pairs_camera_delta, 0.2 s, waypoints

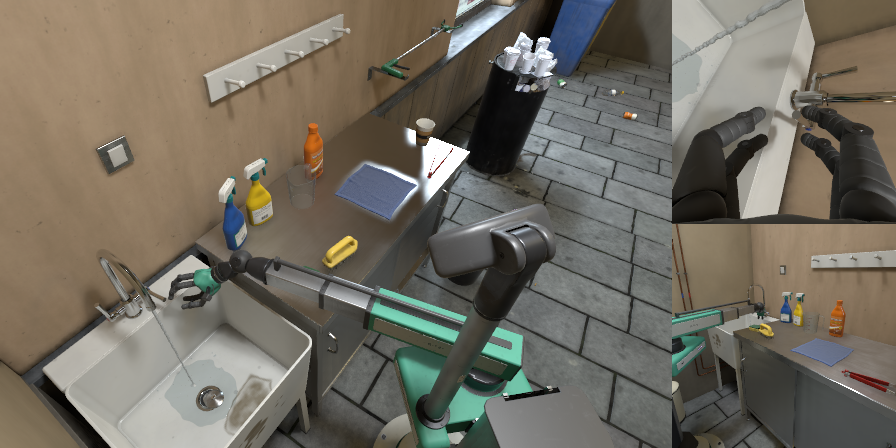R -506 237 1289, -85 49 19, -49 -64 -58, 40, tips 18 -28 146, 18 28 147, -18 28 147, -18 -28 147. Camera 1472, 3 -70 -71

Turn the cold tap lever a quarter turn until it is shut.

position x=-31 y=+4 z=-2 rotation rx=+0.1 ry=+0.3 rz=-0.3 grip=+1 thumb thumb_x=+0 thumb_y=+0 thumb_z=+0 index index_x=+0 index_y=+0 index_z=+0 middle middle_x=+0 middle_y=+0 middle_z=+0 ring ring_x=+0 ring_y=+0 ring_z=+0
